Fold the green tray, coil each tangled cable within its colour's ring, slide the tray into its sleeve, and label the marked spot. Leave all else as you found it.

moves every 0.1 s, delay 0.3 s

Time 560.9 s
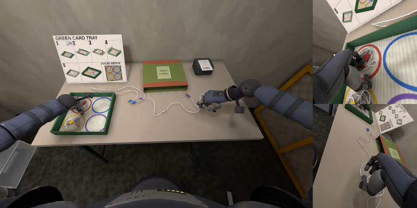C554 R565640342500600500409500541006t517532606i518562608m506544575r490540566l479539559e628574270 L386664360493600496552500414021t516479606i517429606m506456571r490459563l478461556e376586270 E500554

Lr500500502l500500502
L499502500i499498502
Li500499502l501500501
Li500500503
Lt500499500i500501503
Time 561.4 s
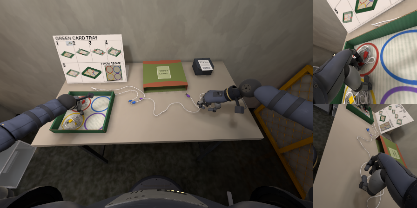C554 R565640342500600500409500541006t517532606i518562608m506544575r490540566l479539559e628574270 L386664360493600496552500414026t516480606i516422606m506456574r490460566l478461559e376586270 E500554

Li500501503
L499502499i500501502
L499499499i500502501
L500494499i500502501
L500488499
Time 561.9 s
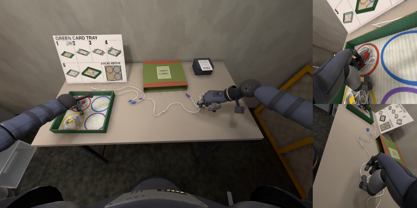C554 R565640342500600500409500541006t517532606i518562608m506544575r490540566l479539559e628574270 L386664360493600496552501414024t516479606i516424608m506456574r490459566l479461559e376586270 E500554

L500483500i500502499
L500483499e495489500
L500486500
L500493500
L500498500
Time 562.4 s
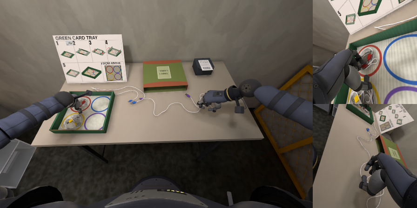C554 R565640342500600500409500541006t517532606i518562608m506544575r490540566l479539559e628574269 L386658359493600496552500415022t516479606i516427608m506456574r490459566l479461559e375582269 E500554

hold
hold
hold
R485500506500502500500 L500485500501500499500
R470500514500505500500t500502499i500497499m500500498r500500498l500500499 L501470499501502498500
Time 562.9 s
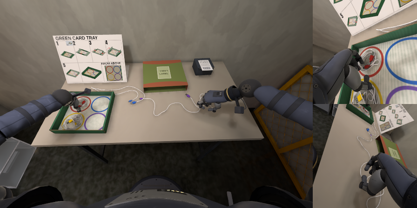C554 R565640342500600500409500541006t517532606i518562608m506544575r490540566l479539559e628574269 L386656359493600496552500415022t516479606i516427608m506456574r490459566l479461559e374581269 E500554

R457499519500506500500t500501500i500499500m500499500r499500500l500500501 L504464493502514497500
R452500521500507500500t500502499i500498499m500500499r500500499l501500500 L509467485502528496500
R449499521500508500500t500500501i500500501m500500501r500500501l500500501 L512476480501536496500
R448499521501508500500i500500501 L513486479500538497500
R449500521501508500500i500501500e467509532 L512493481500535498500
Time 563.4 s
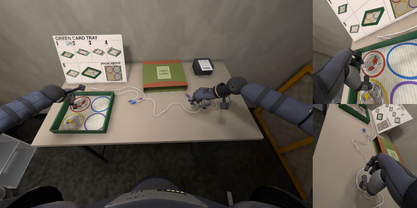C554 R552640348499600499412500547004t517533606i518561608m506543574r490540566l479539559e623577276 L388645357496600499540500408022t516479606i516427608m506456575r490459566l479461559e370576265 E500554

R449500521500508500500i500500499 L511495485500530498500
R449499521500508500500 L510497487500526499500
R448500520500507500500 L508497488500524499500
R448502519501507500500 L507498488500521499500
R448505518501507500500 L506499490500518499500
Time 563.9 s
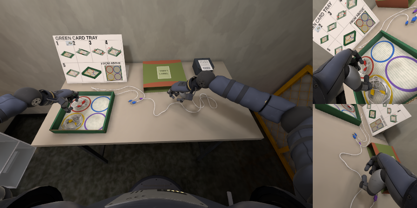C554 R522640361500600499420500560004t517533607i518561608m506544574r490540566l478539560e602584296 L394638347499600500475500403022t516479606i516427608m506456575r490459566l479461559e364562253 E500554

R449508518501507500500 L504500495500511499500
R450511518501507500500
R450515517501507500500e445503512
R451518517501507500500e442501509
R453523516501507500500
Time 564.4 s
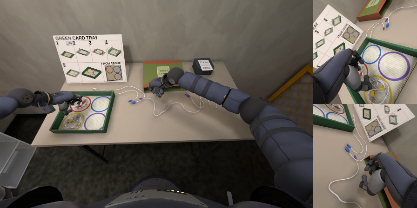C554 R497643370500600499428500569004t517533607i518561607m506544574r490540566l478539560e582588306 L397637344500600501452501412022t516479606i516427608m506456575r490459566l479461559e363561252 E500554

R457529514500506500500e439501498 L500500499
R470532510500505500500e449498496
R484529506501504500500e463500494
R495519503 L501499500
hold
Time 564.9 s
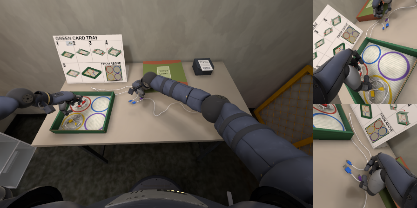C554 R473655378500600499436501577004t517533607i518561607m506544574r490540566l478539560e550589309 L397638343500600500452501412022t516479606i516427608m506456575r490459566l479461559e363561252 E500554

hold
hold
hold
hold
L500500499
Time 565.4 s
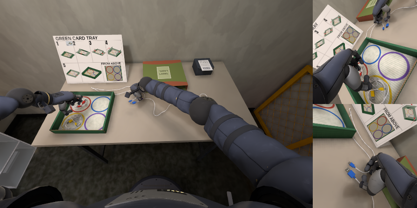C554 R470661380500600500439500579004t517533607i518561607m506544574r490540566l478539560e540589308 L397638344500600501452501412022t516479606i516427608m506456575r490459566l479461559e363561252 E500554

hold
hold
hold
R495505500 L491503505499491500500t501496500i501505500
R491509501 L481506511499481500500
R492512500 L473509515500474500500t501496500i501505500
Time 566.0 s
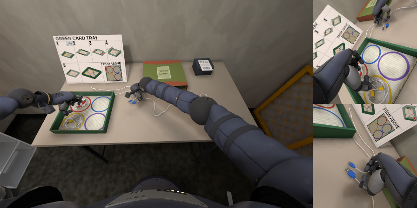C554 R470661380500600500439500579004t517533607i518561607m506544574r490540566l478539560e540589308 L397638343500600501452501412022t516479606i516427608m506456575r490459566l479461559e363561252 E500554

R497512500 L469511518501471500500i500505500
L468511519500468500500t500498500i500505500
R501502500 L467511521500466501500t500498500i501505500
Ri500500501 L467511521500466501500t500497500i501505500
L471510518500470501500t500496500i500505500
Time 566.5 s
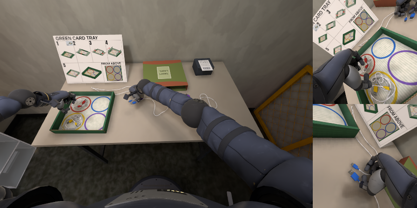C554 R468666380500600500439500579004t517533606i518561607m506544574r490540566l478539560e532589305 L385642350501600500490500401014t517474606i517434608m506456574r490459566l479461559e365565255 E500554

L482506511500482501500t500496500i500505500
Lt500496500i500505500
Ri499501501 Lt500497500i501506500
Lt500497500i501505500
Lt500496500i501505499
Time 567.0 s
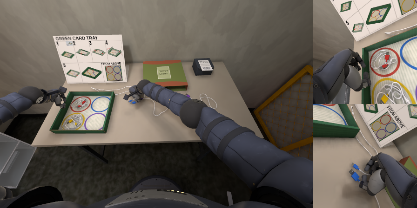C554 R467666380500600500439500579004t517533606i518560607m506544574r490540566l478539560e532589305 L372646358501600500535500406006t517470606i518441608m506456574r490459566l479461559e367571260 E500554

Rt501499500 Lt500496500
L500500501t500496500
Lt500496500
Ri499502501 Lt500496500
R501502500i499502502 Lt500495500
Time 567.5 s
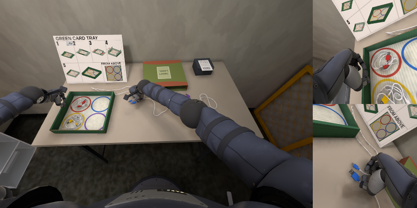C554 R467666380499600500438500579004t517533606i518560607m506544574r490540566l478539560e531589305 L372646359500600500536500407000t517464607i519448608m506456574r490459566l479461559e367571261 E500554

Lt500499499i500501500
Lt500498498i500503499m500500498r500500498l500500499
Rt499505500i500496501 Lt501498498m500500497r500500497l500500497
Lm500500497
Rt500504500i501495500 Lm500500497r500500497l500500498
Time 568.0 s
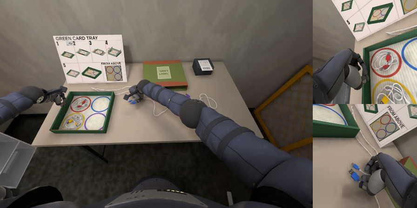C554 R467666380499600500438500579004t518533606i518560607m506544574r490540566l478539560e531589305 L372646359500600500536500407000t517460607i519448608m506456574r490459566l479461559e367571261 E500554

Rt500502500i500495500 Lm500500497l500499498
Ri500495500 Lr500499498
Rt500502500i500496500 Lm500500498
Rt500503500i500496500
Rt500504500i500496500
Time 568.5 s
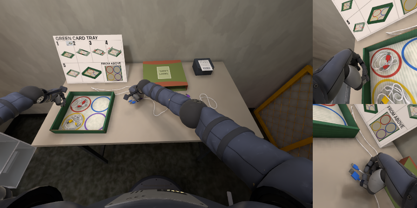C554 R467666380499600500439500579000t517537606i519555607m506544574r490540566l478539560e531589305 L372646359500600500536500407000t517460607i519449608m507456570r490460562l479460556e368571261 E500554

Rt500504500
Rt500505500i501495499
Rt501503498i501497498r500500499l501500499 Lt500498499
Rt501505497i501495497m500500497r500500497l501500497 L500501501
hold
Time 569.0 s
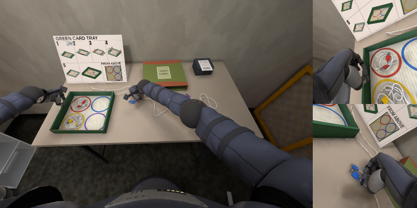C554 R467666380499600500439500579000t517539607i519552608m506544574r490540566l478539560e531589305 L372646359500600500536500407000t517460607i519449608m507456568r490459561l478460555e367571261 E500554

Rm500500497r500500497l501500497
Rm500500497r500500497l500500498 Li501501499
Rm500500497r500500497l500500498
Rm500500497r500500497l500500498
R501499499500500500500m500500497r500500497l500501498
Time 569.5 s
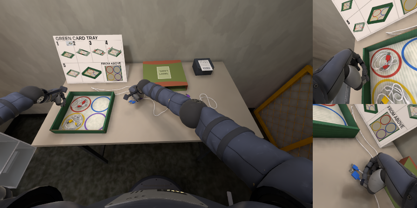C554 R467666380500600500438500579000t517539607i519552608m506544571r490540563l479539557e531589305 L372646359500600500536500407000t517461607i519449608m507456568r490459561l478460555e368572261 E500554

R502491499501500501500m500500497r500501498
R502477498502500502500m500500497l500501499
R504462497504500503500m500501498r499501499l500501499
R506452494506500504500r499501499e547488515
R508448493507500506500e547486513 Le499496501
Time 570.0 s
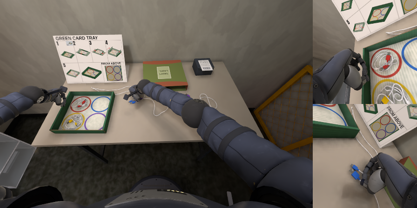C554 R467664380499600500438499579000t517539607i519552608m507544567r490540559l479540553e535590306 L372647359500600500536500407000t517460606i520449608m507456568r490459561l478460555e368571261 E500554

R508448493507500507500r500501499e542488508
R508448493508500507500e537491504
R508447493509500507500e532491502
R508448493508499507500
R508448493508499507500
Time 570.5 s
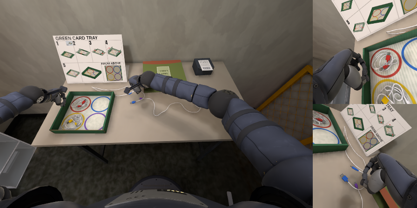C554 R470637377489599513440483578000t517539607i519552608m507545565r490542558l478541553e562584312 L372646359500600500536500407000t517460606i520449608m507456568r490459561l478460555e367570261 E500554

R507448493508500506500
R507448494508501506500
R508448494507501506500e518487501
R508449493507500506500e517485501
R508448493508500506500e515486501
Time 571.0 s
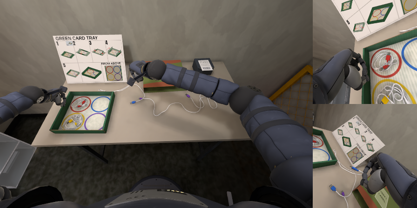C554 R474612375479594527442465574000t517539607i519552608m507545565r490542557l478541552e573581312 L372646359500600500536500407000t517460606i520449608m507456568r490459561l478460555e367570261 E500554

R508449493508501506500e513488500
R508449494508501506500e511489500
R507448494508501506500e509486501
R508449494508501506500e509485501
R508452494507501506500
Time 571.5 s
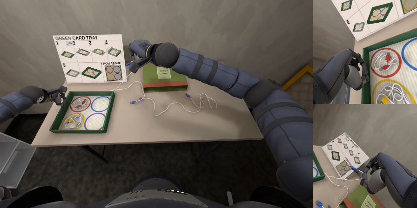C554 R478584372469586541448449569000t517539607i519552608m507545565r490542557l478541552e581574312 L372646359500600500536500407000t517460606i520449608m507456568r490459561l478460555e367570261 E500554

R507458495506501505500
R505471496504501503500 Li500502499
R502487498502500502500
hold
hold
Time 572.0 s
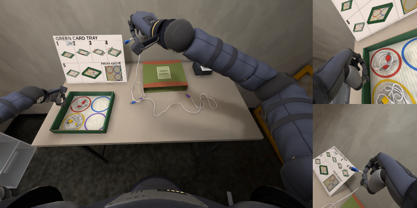C554 R481558369461576553456435561000t517539607i519552608m507545565r490542557l478541552e585567313 L372647359500600500536500407000t517460606i520449608m507456568r490459561l478460555e367570261 E500554

hold
hold
hold
hold
hold
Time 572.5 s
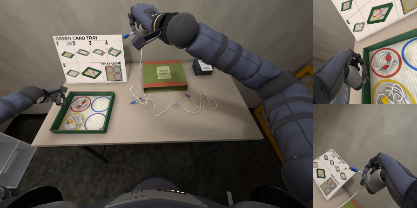C554 R482554369460574554457433560000t517539607i519552608m507545565r490542557l478541552e585566313 L372647359500600500536500407000t517460606i520449608m507456568r490459561l478460555e367570261 E500554

hold
hold
hold
hold
hold
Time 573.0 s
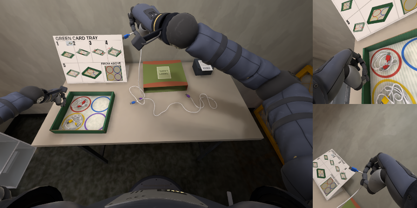C554 R482555369460574554457433560000t517539607i519552608m507545565r490542557l478541552e585566313 L372647359500600500536500407000t517460606i520449608m507456568r490459561l478460555e367570261 E500554

R501485498502501501500 L509496496500510500500t500499499i500501499
R501470496505501503500 L519493491500521500500t500502499i499497500m500500502r500500501l500500501
R502458493507501505500e499485503 L524491488500527500500t500507500i499491500m500500505r500500502l501502503
R503454493508501505500e500483503 L525491487500529500500t500508500i498489500m499500506
R504451493508502505500e499482503 L526492489500529499500m500500502r500500502l500501503
